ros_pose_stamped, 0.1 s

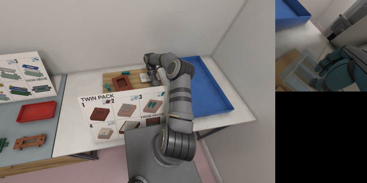R 430 -53 47, -15 -6 -99, -99 -3 16, 14, tips 13 26 105, 18 53 105, 3 52 105. Base. Head -10 57. Camera 9 147 732, 53 -9 -84, -17 -99 0
pose: {position: {x: 0.4303, y: -0.0526, z: 0.0465}, orientation: {x: 0.718, y: -0.691, z: -0.034, w: 0.076}}
gripper: {position: 0.0142}
thumb: {thumb_x: 0.0125, thumb_y: 0.0257, thumb_z: 0.1045}
index: {index_x: 0.0178, index_y: 0.0525, index_z: 0.1051}
middle: {middle_x: 0.0035, middle_y: 0.0524, middle_z: 0.1052}
base: {forward: 0.0000, left: 0.0000, turn_left: 0.000}
head: {pan: -0.170, tilt: 1.001}

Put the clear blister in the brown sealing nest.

pose: {position: {x: 0.4295, y: -0.0530, z: 0.0413}, orientation: {x: 0.718, y: -0.691, z: -0.034, w: 0.075}}
gripper: {position: 0.0144}
thumb: {thumb_x: 0.0126, thumb_y: 0.0261, thumb_z: 0.1046}
index: {index_x: 0.0177, index_y: 0.0535, index_z: 0.1056}
middle: {middle_x: 0.0035, middle_y: 0.0526, middle_z: 0.1053}
base: {forward: 0.0001, left: 0.0000, turn_left: 0.000}
head: {pan: -0.169, tilt: 0.999}
